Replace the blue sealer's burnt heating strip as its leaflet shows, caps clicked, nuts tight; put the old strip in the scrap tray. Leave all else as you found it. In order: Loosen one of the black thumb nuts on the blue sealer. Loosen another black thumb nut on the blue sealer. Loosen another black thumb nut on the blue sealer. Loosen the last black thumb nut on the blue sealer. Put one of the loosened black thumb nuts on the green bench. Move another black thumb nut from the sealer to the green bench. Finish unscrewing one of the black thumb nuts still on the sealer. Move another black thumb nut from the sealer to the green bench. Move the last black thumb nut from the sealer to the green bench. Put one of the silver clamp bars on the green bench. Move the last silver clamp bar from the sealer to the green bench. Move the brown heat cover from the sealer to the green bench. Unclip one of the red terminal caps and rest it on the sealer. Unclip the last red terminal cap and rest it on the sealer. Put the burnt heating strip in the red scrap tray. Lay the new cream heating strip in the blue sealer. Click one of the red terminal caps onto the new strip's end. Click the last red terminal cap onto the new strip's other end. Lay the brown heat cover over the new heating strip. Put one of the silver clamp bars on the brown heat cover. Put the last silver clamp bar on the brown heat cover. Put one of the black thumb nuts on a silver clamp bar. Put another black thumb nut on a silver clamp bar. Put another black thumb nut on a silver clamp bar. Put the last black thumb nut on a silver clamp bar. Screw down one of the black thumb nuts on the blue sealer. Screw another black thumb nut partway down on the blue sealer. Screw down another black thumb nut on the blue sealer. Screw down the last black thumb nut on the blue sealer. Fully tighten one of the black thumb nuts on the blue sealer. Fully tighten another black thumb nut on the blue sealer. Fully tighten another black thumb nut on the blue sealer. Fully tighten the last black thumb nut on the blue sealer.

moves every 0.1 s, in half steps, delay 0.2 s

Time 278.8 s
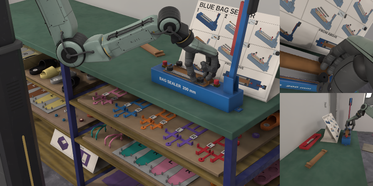C528 R549680618500600500590500544030t518532649i531581650m508581650r486549579e443649615

R500498500502420501500
R500494500502440501500
R502486501500474503500
R511476512499490502500
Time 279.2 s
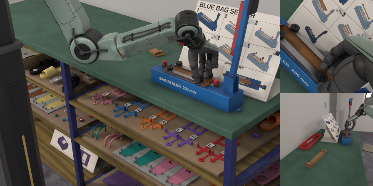C528 R549680618500600500550500587028t519533648i531580650m508579649r486548579e457643610

R526470529500486500500
R538486539500480500500
R542514540500478500500
R531526528500484500500
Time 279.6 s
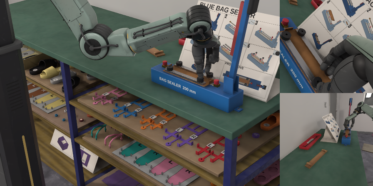C528 R552675621500600500535500594028t519533648i531580650m508580650r486548579e465639609

R513522513i500498499
R502514501t500503500i500495499m500496500
R497508497t500504500i500494500m500495500
R498504499t500504500m500495500
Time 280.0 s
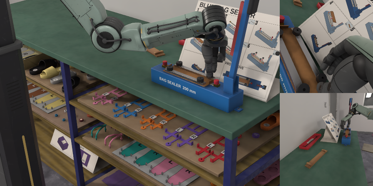C528 R559679627499600500523500597028t519533648i531580650m508580650r486548579e473635610

Rt500504500i500496500m500495500
Rt500499500i500494500m500495500
Ri500494500m500495500
Rt500502500i500499500m500499500
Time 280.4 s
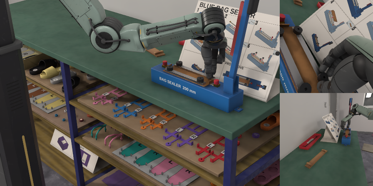C528 R558680627500600500524500597019t519536649i531574650m508574650r486548579e472635610

Rt502517496i499495497m499494497r500500499
R500502497499522502500t503530490i498489495m499489494r500500496
R500502500500556500500t504537485i497484493m499485492
R499502502500576500500t504534486r500500496
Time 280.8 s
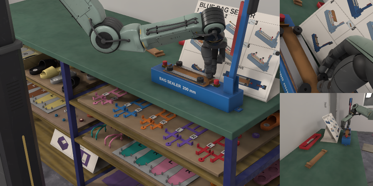C528 R558680627500600500526500597015t519537649i531571650m508571650r486548579e472635610

R499500502500580500500t506534486i497484494m499484492r500500497
R502500501498576499500t509533487r500500497
R502500501498574499500r500501497
R502500501500570500500
